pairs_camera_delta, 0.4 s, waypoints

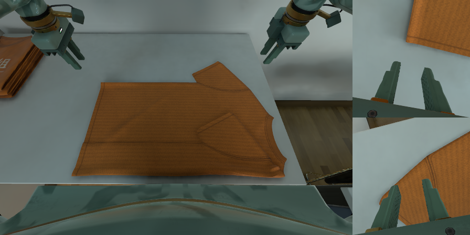R 311 -213 471, 0 38 92, 1 92 -38, 32. L -331 -190 462, 0 38 92, 0 92 -38, 32. Base. Head 0 63. Camera 471, 0 -45 -89

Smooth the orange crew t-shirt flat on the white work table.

R: position x=+0 y=+0 z=+0 | L: position x=+0 y=+0 z=+0 | base forward=+18 left=+1 turn_left=+0.0
